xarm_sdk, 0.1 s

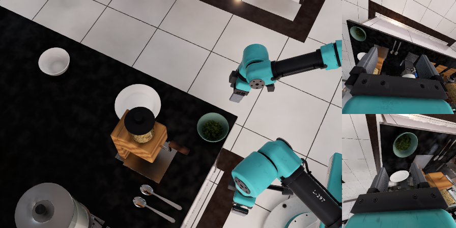R 607 -233 242, 20 25 -95, -19 96 21, 56. L 493 195 490, 0 0 -100, 0 100 0, 94. Camera 554 505 1648, 16 -38 -91, -95 -32 -4
right.set_servo_cartesian([606.9, -232.7, 242.3, 167.3, 13.8, -171.9])
right.set_gripper_position(503)
left.set_servo_cartesian([493.3, 194.9, 490.1, -180.0, 0.0, -180.0])
left.set_gripper_position(850)

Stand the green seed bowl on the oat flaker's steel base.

right.set_servo_cartesian([625.0, -229.1, 195.0, 164.7, 17.1, -171.1])
right.set_gripper_position(449)
left.set_servo_cartesian([493.4, 194.7, 490.1, -180.0, 0.0, -180.0])
